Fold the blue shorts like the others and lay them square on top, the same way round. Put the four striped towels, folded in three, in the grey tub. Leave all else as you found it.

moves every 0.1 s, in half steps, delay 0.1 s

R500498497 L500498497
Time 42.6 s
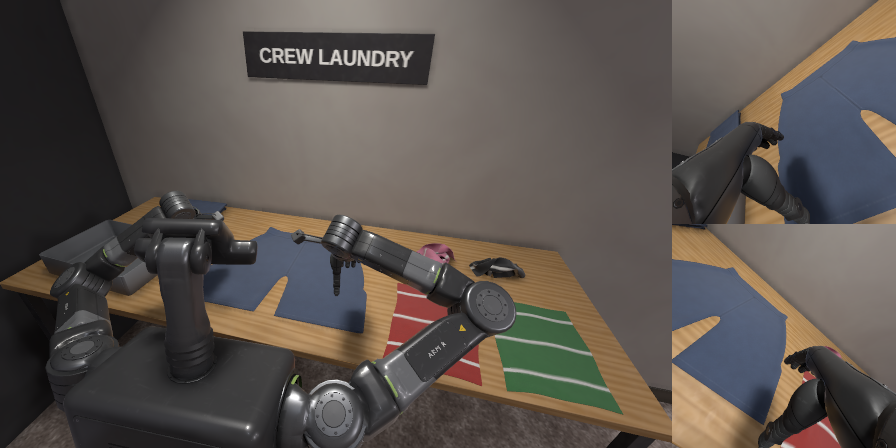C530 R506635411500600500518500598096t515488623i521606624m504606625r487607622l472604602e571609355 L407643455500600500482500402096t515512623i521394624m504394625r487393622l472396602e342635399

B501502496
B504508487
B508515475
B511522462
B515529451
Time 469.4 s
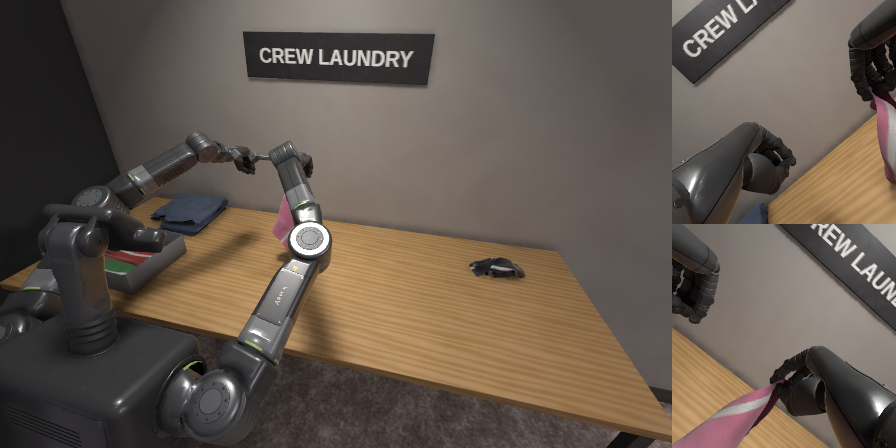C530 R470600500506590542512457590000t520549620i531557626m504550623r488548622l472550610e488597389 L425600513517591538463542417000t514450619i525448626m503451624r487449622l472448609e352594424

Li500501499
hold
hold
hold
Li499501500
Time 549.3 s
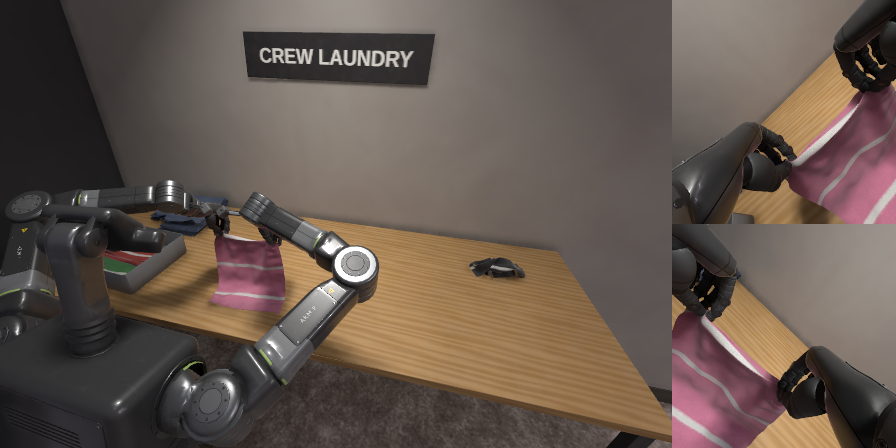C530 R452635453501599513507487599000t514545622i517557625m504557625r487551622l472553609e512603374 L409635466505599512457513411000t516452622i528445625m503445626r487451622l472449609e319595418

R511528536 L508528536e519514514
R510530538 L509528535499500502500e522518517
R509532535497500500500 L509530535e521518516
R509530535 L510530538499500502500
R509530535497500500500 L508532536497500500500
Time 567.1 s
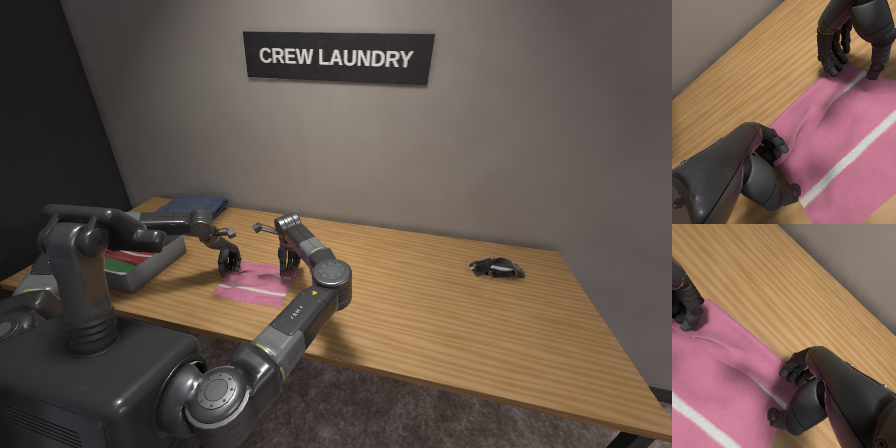C530 R457676468489595471503529596048t515515624i521578625m504578626r487579622l473581609e501623389 L409676467499595469464471411048t515484624i521422625m504422625r487421622l472419609e328612427

R497502482 L499498489
R496500480 L498498490
R496498478 L498496490
R497496476 L499496492
R497496476 L499496489
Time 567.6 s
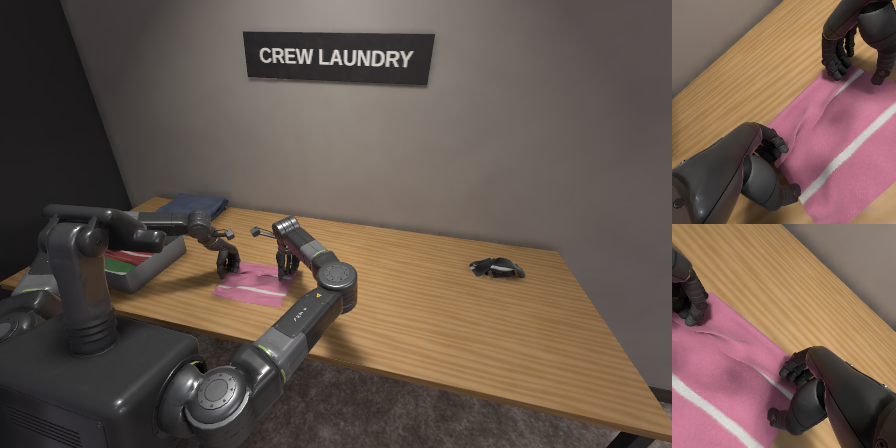C530 R457677463489595472503529596048t515515624i521578625m504578626r487579622l473581609e504623387 L409676465499595469464471411048t515484624i521422625m504422625r487421622l472419609e327610427

R496498478 L499498489
R496498478 L498498490
R496498478 L498498490
R496498478 L498498490
R496498478 L498498490503500500500
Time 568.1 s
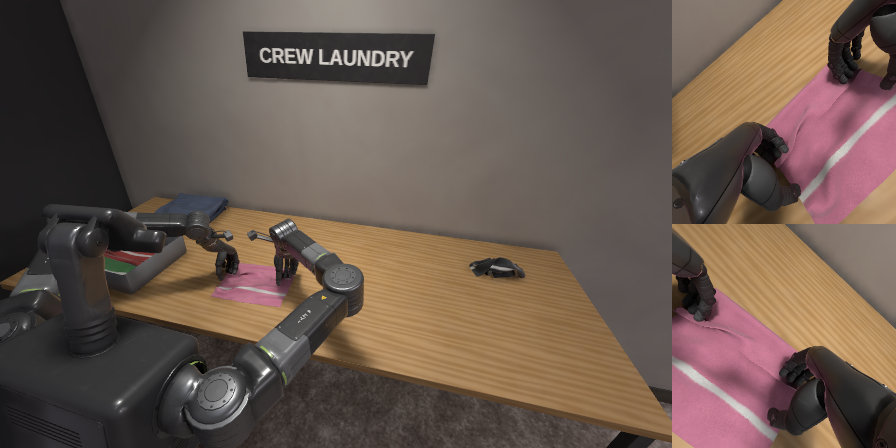C530 R456677458489595472503529596048t515515624i521578625m504578626r487579622l473581609e507623384 L408676462499595469464471411048t515484624i521422625m504422625r487421622l472419609e326610426

R497498482503500500500 L498498490
R498498485 L498498493
R498498487 L498500493
R498496490
hold
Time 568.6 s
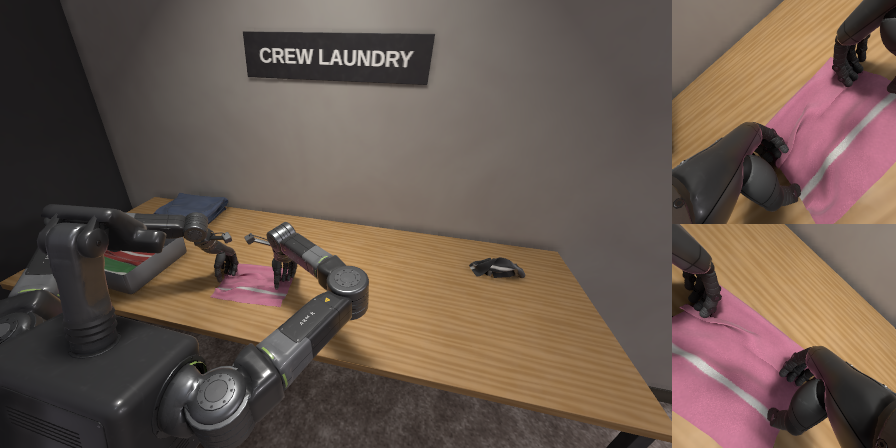C530 R455677454489596473504528596048t515515624i521578625m504578626r487579622l473581609e510623382 L408676461499596471464472411048t515484624i521422625m504422625r487421622l472419609e325610426

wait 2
R500496500 L500494497
R502492501 L500492497
R502488504 L500488500
R502486507 L502486501
R502486510 L503486503
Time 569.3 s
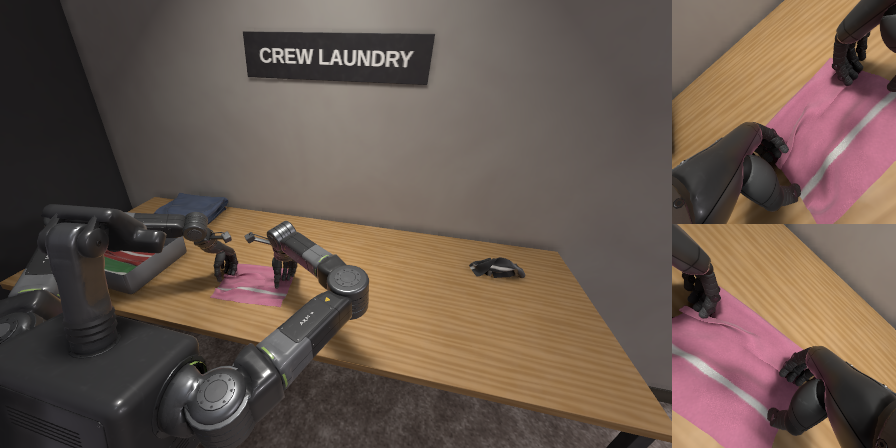C530 R455676455489596473503528596048t515515624i521578625m504578626r487579622l473581609e510622382 L408676461499596470464472411048t515484624i521422625m504422625r487421622l472419609e325610426

R502486513 L505486507
R504488517 L505486510
R503490518 L509488511
R503492518 L509492511
R501494517 L509494511
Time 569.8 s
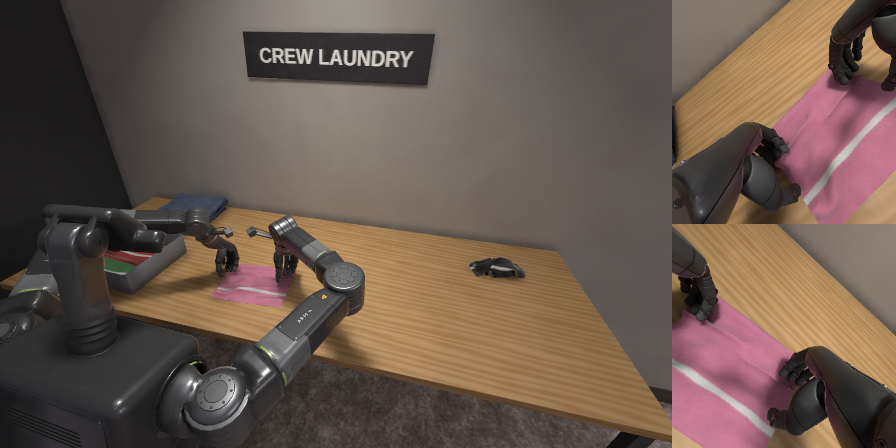C530 R456673459489596473503528596048t515515624i521578625m504578626r487579622l473581609e507621384 L409673463499596471464472411048t515484624i521422625m504422625r487421622l472419609e327609426

R499496513 L508496509
R499498507 L506498505
R500498503
hold
hold
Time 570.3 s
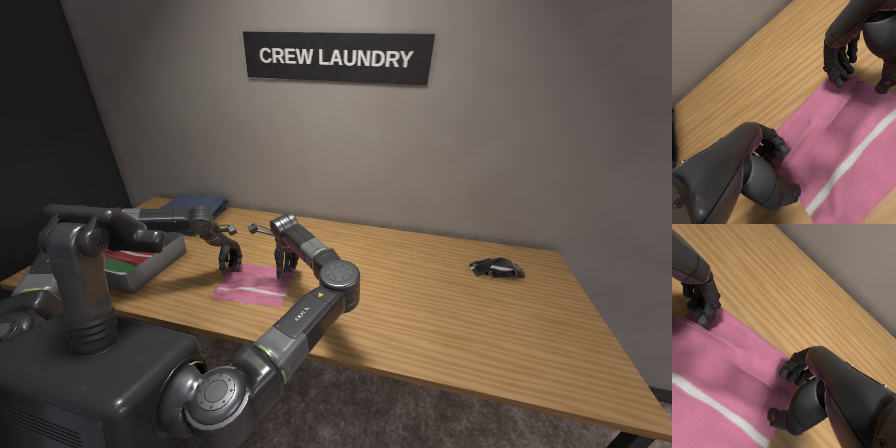C530 R456673462489596473503528596048t515515624i521578625m504578626r487579622l473581609e505621386 L411672466499596470464472411048t515484624i521422625m504422625r487421622l472419609e329609427

R502498504504498498500t500501500i500499500m500499500r500499500l500499500 L502496504506500500500m500501500l500501500
R502498513508496497500t500502500i500498500m500498500r500498500l500498500 L504496514508498499500t500499500r500502500l500502500
R503498518511496496500t500505500 L506498521511496499500t500494500i500502500m500502500
R502498523514494496500t500502500i500498500m500498500r500498500 L506500527514496502500t500498500m500502500r500502500l500502500e514494502
R503498530518494495500t500504500i500497500r500497500l500497500e493496505 L506500532519496503500t500497500i500502500r500502500l500502500e517492502
